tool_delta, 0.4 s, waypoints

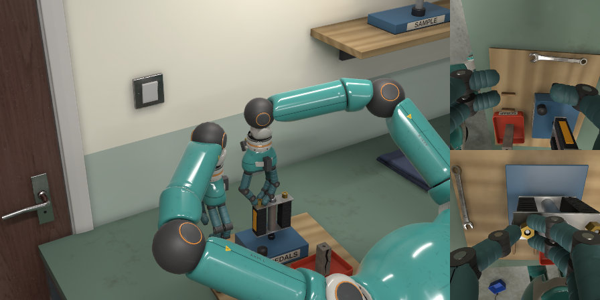R 71 904 1370, 0 100 -1, 87 0 49, 5, tips 0 -12 145, 12 10 146, -12 10 147. L -44 880 1201, -1 100 0, -44 0 90, 46, tips 0 32 129, 12 -31 131, -12 -31 131. Base. Camera 1962, -1 49 87, 100 1 0

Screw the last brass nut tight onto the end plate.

R498502496500500411513t500495500i500506500m500508500 L499500499500500500501t500500501i500500500m500500500 B500500500
